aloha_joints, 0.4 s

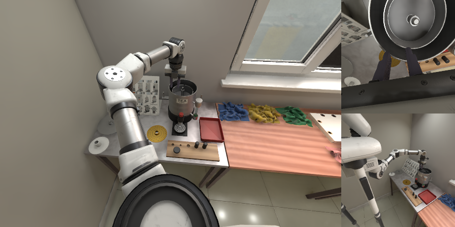R joints -27 106 98 70 74 87 -27, 866 -83 303, 3 0 -100, -25 -97 -1, 30. Torso joints 673. Base. Camera 248 -6 742, 67 -5 -74, -8 -100 0
[-0.476, 1.847, 1.710, 1.217, 1.284, 1.517, -0.468, 0.27, 0.673, 0.000, 0.000, 0.000]

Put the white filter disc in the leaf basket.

[-0.764, 1.864, 1.703, 1.485, 1.300, 1.430, -0.585, 0.41, 0.673, 0.000, 0.000, 0.000]
